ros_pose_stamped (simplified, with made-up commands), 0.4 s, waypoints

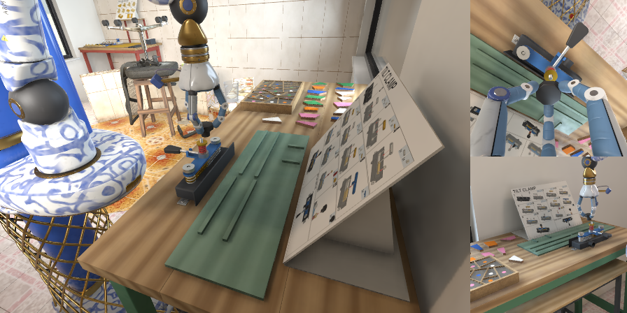R 417 134 1003, 0 -1 -100, -10 99 -1, 37, tips 0 -27 146, 23 13 146, -23 14 146. Base. Camera 704 -356 1246, -34 79 -52, 93 36 -6
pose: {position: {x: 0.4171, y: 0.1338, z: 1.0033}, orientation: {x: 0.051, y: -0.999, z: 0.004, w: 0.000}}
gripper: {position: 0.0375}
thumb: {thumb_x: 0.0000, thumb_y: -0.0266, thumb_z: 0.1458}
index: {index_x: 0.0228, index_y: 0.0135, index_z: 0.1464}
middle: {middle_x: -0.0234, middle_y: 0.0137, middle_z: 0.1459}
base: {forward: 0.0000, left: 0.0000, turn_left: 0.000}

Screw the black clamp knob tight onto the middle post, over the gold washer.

pose: {position: {x: 0.4072, y: 0.1299, z: 1.0025}, orientation: {x: 0.051, y: -0.999, z: 0.004, w: 0.000}}
gripper: {position: 0.0228}
thumb: {thumb_x: 0.0000, thumb_y: -0.0171, thumb_z: 0.1420}
index: {index_x: 0.0100, index_y: 0.0061, index_z: 0.1408}
middle: {middle_x: -0.0106, middle_y: 0.0061, middle_z: 0.1405}
base: {forward: 0.0000, left: -0.0001, turn_left: 0.000}
